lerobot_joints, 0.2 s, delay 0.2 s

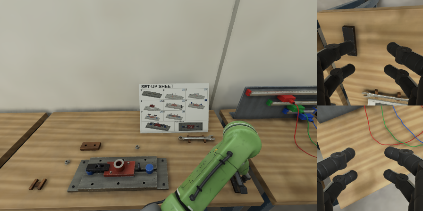R joints 68 21 97 20 73 -124 105, 402 -670 348, 64 -30 -71, -42 -91 0, 39, tips 18 -28 147, 18 28 147, -18 28 146, -18 -28 146. L joints -56 19 65 41 56 -143 17, 395 -267 130, 14 -20 -97, 10 98 -18, 44, tips 18 30 146, 18 -30 146, -18 -30 146, -18 30 146. Torso joints 670. Base. Camera 121 -7 654, 81 -2 -58, -2 -100 0
{"right_j1.pos": 68.0, "right_j2.pos": 20.5, "right_j3.pos": 96.8, "right_j4.pos": 20.2, "right_j5.pos": 72.6, "right_j6.pos": -124.2, "right_j7.pos": 105.4, "right_grip.pos": 31, "right_thumb_x.pos": 18.2, "right_thumb_y.pos": -27.6, "right_thumb_z.pos": 146.8, "right_index_x.pos": 18.4, "right_index_y.pos": 27.6, "right_index_z.pos": 146.7, "right_middle_x.pos": -18.4, "right_middle_y.pos": 27.9, "right_middle_z.pos": 146.5, "right_ring_x.pos": -18.4, "right_ring_y.pos": -27.5, "right_ring_z.pos": 146.1, "left_j1.pos": -55.9, "left_j2.pos": 18.6, "left_j3.pos": 64.7, "left_j4.pos": 41.1, "left_j5.pos": 55.9, "left_j6.pos": -142.8, "left_j7.pos": 17.0, "left_grip.pos": 34, "left_thumb_x.pos": 18.5, "left_thumb_y.pos": 29.9, "left_thumb_z.pos": 146.5, "left_index_x.pos": 18.4, "left_index_y.pos": -29.6, "left_index_z.pos": 146.3, "left_middle_x.pos": -18.4, "left_middle_y.pos": -30.2, "left_middle_z.pos": 146.2, "left_ring_x.pos": -18.4, "left_ring_y.pos": 29.6, "left_ring_z.pos": 146.4, "t1.pos": 670.5, "forward.pos": 0.0, "left.pos": 0.0, "turn_left.pos": 0.0}

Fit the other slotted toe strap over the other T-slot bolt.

{"right_j1.pos": 67.9, "right_j2.pos": 20.2, "right_j3.pos": 97.3, "right_j4.pos": 20.3, "right_j5.pos": 72.7, "right_j6.pos": -124.5, "right_j7.pos": 105.7, "right_grip.pos": 31, "right_thumb_x.pos": 18.2, "right_thumb_y.pos": -27.4, "right_thumb_z.pos": 146.3, "right_index_x.pos": 18.4, "right_index_y.pos": 27.9, "right_index_z.pos": 146.8, "right_middle_x.pos": -18.4, "right_middle_y.pos": 28.0, "right_middle_z.pos": 146.4, "right_ring_x.pos": -18.4, "right_ring_y.pos": -27.6, "right_ring_z.pos": 146.0, "left_j1.pos": -55.7, "left_j2.pos": 17.5, "left_j3.pos": 65.8, "left_j4.pos": 41.5, "left_j5.pos": 56.4, "left_j6.pos": -143.3, "left_j7.pos": 17.3, "left_grip.pos": 35, "left_thumb_x.pos": 18.5, "left_thumb_y.pos": 29.7, "left_thumb_z.pos": 146.4, "left_index_x.pos": 18.4, "left_index_y.pos": -29.8, "left_index_z.pos": 146.2, "left_middle_x.pos": -18.4, "left_middle_y.pos": -30.3, "left_middle_z.pos": 146.1, "left_ring_x.pos": -18.4, "left_ring_y.pos": 29.5, "left_ring_z.pos": 146.4, "t1.pos": 670.5, "forward.pos": 12.9, "left.pos": -56.7, "turn_left.pos": 0.0}
